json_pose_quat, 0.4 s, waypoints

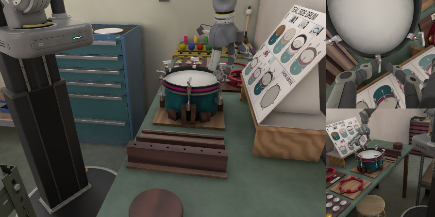R 579 391 182, 1 15 -99, 6 99 15, 19, tips 0 -22 176, 30 125 157, 0 20 178, -30 124 157. Base. Camera 954 -342 468, -59 65 -47, 75 66 -2
{"arm": {"position": [0.579, 0.391, 0.182], "rotation": [0.003, 0.033, 0.997, 0.076], "gripper": 0.019, "thumb": [0.000, -0.022, 0.176], "index": [0.030, 0.125, 0.157], "middle": [0.000, 0.020, 0.178], "ring": [-0.030, 0.124, 0.157]}, "base": [0.000, 0.000, 0.000]}

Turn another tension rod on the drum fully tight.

{"arm": {"position": [0.576, 0.389, 0.182], "rotation": [0.003, 0.034, 0.997, 0.076], "gripper": 0.011, "thumb": [0.000, -0.017, 0.176], "index": [0.030, 0.125, 0.156], "middle": [0.000, 0.015, 0.178], "ring": [-0.030, 0.125, 0.158]}}
